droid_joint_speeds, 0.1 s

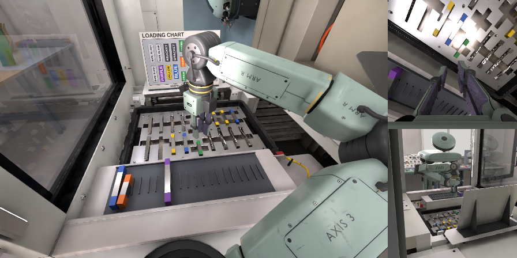R joints 76 113 -69 113 -61 98 10, 615 -82 200, 1 0 -100, 57 -82 1, 24. Torso joints 616. Base. Head -8 41. Camera 239 -11 542, 75 -10 -66, -14 -99 0

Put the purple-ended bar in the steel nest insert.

[0.00, -0.01, 0.48, 0.46, 0.30, 0.18, 1.42, 0.80, -0.008, 0.000, 0.000, 0.00, 0.00, 0.00]
